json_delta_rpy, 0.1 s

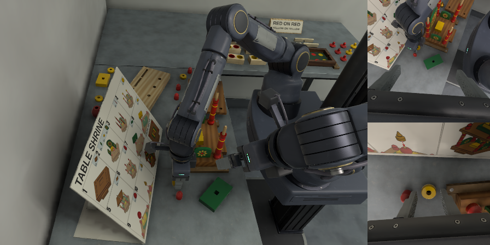R 448 139 830, 0 0 -100, 0 -100 0, 45. L 333 275 1124, 17 -50 -85, -95 -31 0, 110. Base. Camera 532 621 1587, -11 -69 -72, -99 6 10

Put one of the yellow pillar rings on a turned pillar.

{"right": {"position": {"x": -0.7, "y": 0.1, "z": -5.1}}}
